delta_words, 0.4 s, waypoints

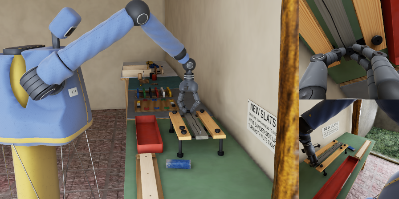R 217 510 1902, -1 100 0, -92 -1 39, 15, tips 0 -21 176, 15 19 178, -15 16 178. Base. Camera 650, -1 23 97, 100 3 0

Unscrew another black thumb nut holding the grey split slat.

R left 1 away 1 ccw 42 close 15t500514495i500489496m500491497 B500500500
